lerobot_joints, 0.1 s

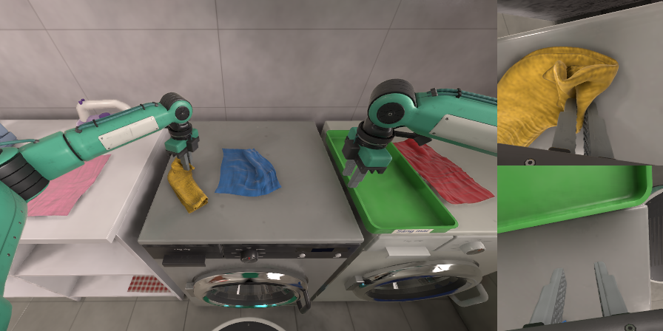R joints 97 59 -89 122 96 -94 -27, 483 -266 119, 0 0 -100, -100 0 0, 30. L joints 79 37 -80 89 84 -97 -60, 627 210 19, -10 4 -99, 93 -36 -10, 8. Torso joints 568. Base. Head 0 45. Camera 136 -1 511, 71 0 -71, 0 -100 0
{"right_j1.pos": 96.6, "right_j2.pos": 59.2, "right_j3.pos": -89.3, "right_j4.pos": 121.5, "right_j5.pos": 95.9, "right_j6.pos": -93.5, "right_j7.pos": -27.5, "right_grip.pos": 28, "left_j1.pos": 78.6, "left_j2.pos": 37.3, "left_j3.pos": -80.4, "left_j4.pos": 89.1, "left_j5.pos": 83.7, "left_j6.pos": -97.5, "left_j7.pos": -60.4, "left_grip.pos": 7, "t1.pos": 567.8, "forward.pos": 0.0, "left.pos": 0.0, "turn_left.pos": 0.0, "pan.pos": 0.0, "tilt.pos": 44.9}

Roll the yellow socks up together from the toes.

{"right_j1.pos": 96.6, "right_j2.pos": 59.3, "right_j3.pos": -89.3, "right_j4.pos": 121.6, "right_j5.pos": 95.9, "right_j6.pos": -93.5, "right_j7.pos": -27.4, "right_grip.pos": 28, "left_j1.pos": 78.3, "left_j2.pos": 41.6, "left_j3.pos": -78.3, "left_j4.pos": 97.5, "left_j5.pos": 80.3, "left_j6.pos": -93.0, "left_j7.pos": -53.1, "left_grip.pos": 5, "t1.pos": 567.8, "forward.pos": -0.2, "left.pos": -0.2, "turn_left.pos": 0.0, "pan.pos": 0.0, "tilt.pos": 44.9}
